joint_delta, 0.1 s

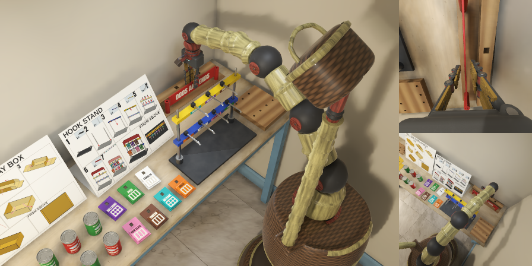R joints -6 40 17 56 0 67 84, 786 75 86, 1 0 -100, 98 21 1, 26. Torso joints 59. Base. Camera -422 840 1481, 52 -35 -78, -54 -84 1

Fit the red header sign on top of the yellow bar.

R500500500500500500500474 B500500500
